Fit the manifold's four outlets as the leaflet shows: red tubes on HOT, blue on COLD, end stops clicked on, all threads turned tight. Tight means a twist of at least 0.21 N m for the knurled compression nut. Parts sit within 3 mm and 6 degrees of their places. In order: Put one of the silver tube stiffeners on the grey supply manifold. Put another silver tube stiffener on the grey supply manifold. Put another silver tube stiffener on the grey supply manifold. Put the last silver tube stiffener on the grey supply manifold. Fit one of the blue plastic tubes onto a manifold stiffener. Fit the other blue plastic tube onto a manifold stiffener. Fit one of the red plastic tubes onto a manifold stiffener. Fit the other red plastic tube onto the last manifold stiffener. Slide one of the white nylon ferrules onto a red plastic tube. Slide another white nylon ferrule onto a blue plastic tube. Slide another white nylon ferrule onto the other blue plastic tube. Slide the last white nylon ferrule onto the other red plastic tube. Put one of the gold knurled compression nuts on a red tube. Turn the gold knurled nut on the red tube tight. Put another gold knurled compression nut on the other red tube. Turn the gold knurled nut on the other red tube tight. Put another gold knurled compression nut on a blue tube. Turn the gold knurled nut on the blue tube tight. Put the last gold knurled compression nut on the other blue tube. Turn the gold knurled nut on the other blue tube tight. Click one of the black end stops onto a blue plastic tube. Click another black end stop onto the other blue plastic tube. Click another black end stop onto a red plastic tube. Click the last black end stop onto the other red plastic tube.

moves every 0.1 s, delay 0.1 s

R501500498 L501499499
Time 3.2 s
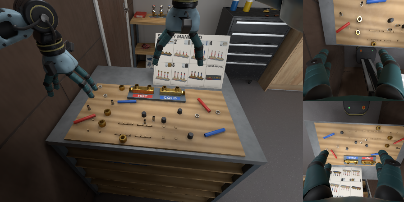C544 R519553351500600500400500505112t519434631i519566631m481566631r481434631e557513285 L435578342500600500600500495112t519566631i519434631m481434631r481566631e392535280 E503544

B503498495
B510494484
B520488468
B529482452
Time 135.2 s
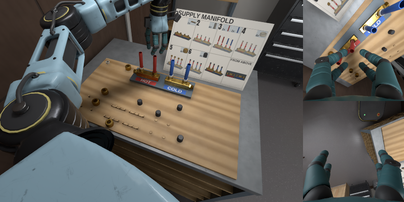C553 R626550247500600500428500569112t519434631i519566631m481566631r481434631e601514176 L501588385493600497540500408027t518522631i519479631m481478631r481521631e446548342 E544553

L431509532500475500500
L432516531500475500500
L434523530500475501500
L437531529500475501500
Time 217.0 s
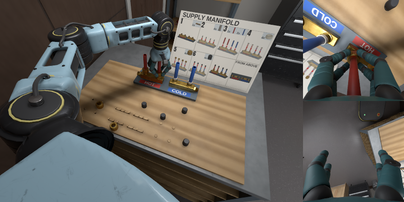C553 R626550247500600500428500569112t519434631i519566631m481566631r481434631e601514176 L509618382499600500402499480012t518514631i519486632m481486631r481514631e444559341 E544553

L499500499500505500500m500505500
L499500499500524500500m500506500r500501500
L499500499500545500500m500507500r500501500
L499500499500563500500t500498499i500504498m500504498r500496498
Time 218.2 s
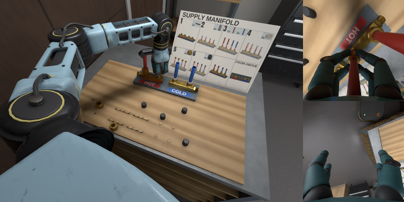C553 R626550247500600500428500569112t519434631i519566631m481566631r481434631e601514176 L509618382500600500493500600009t519513630i519487631m481494630r481507630e444559341 E544553

L498499500500576500500
L498499500500576499500
L498499500500576499500
L498499501500576499500
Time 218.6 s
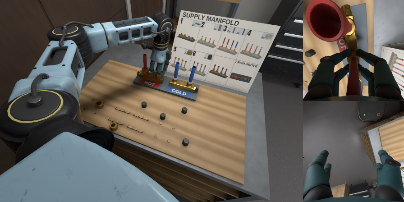C553 R626550247500600500428500569112t519434631i519566631m481566631r481434631e601514176 L509618382500600499569501572009t519513630i519487631m481494630r481507630e444558341 E544553

L498499501500576499500
L499499501500576499500
L499499501501576499500
L499499501501576499500
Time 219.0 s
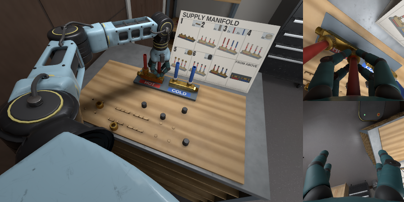C553 R626550247500600500428500569112t519434631i519566631m481566631r481434631e601514177 L509618382500600499600500509009t519513630i519488631m481494630r481507630e444558341 E544553

L500499501500576499500
L500499501500576500500i500517493m500510495e503497501
L500499501500576500500
L501499500500576499500
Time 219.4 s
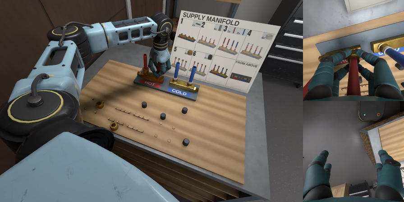C553 R626550247500600500428500569112t519434631i519566631m481566631r481434631e601514177 L509618382499600499574500432009t519513630i519488631m481494630r481507630e444558341 E544553

L501499500500576499500
L501499500500576499500
L501499499500576500500
L501499499500574500500
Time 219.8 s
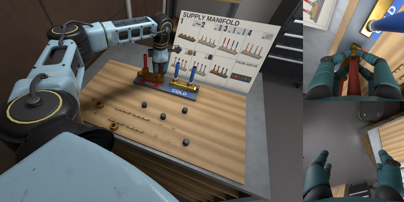C553 R626550247500600500428500569112t519434631i519566631m481566631r481434631e602514176 L509618382500600500490500400009t519513630i519488631m481494630r481507630e444557341 E544553

L501499499500569500500
L500499498500550500500
hold
L500498498
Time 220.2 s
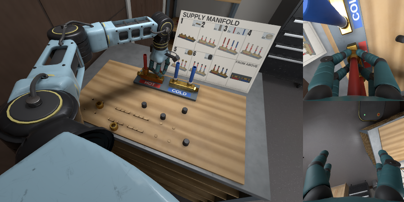C553 R626550247500600500428500569112t519434631i519566631m481566631r481434631e601514176 L509618382499600500429500429009t519513630i519488631m481494630r481507630e444558341 E544553

hold
L500498498500501500500
hold
hold
Lt500494498i501512495m501507497r501493497
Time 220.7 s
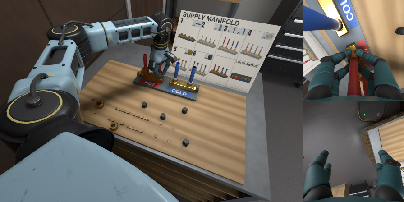C553 R626550247500600500428500569112t519434631i519566631m481566631r481434631e601514176 L509618382499600500425499434010t519513630i519487631m481494631r481508630e444558341 E544553

Lt500498499i500504498m500502499r500498499
Lt500501500i500499500m500499500r500501500
L500499498500496500500t500503500i500497500m500497500r500503500
L500499498500477500500t500505500i500496500m500496500r500505500
L500499498500454500500e503499501
L501499498500437500500t500502500m500497500
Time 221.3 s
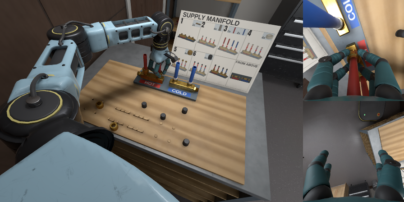C553 R626550247500600500428500569112t519434631i519566631m481566631r481434631e601514176 L509618382499600500439499421019t519518630i519483631m481490631r481511630e444558341 E544553

L500499499500428500500t500498500r500502500
L500499499500426500500m500499499
L500499499500425500500m500500499
L500499499501425500500
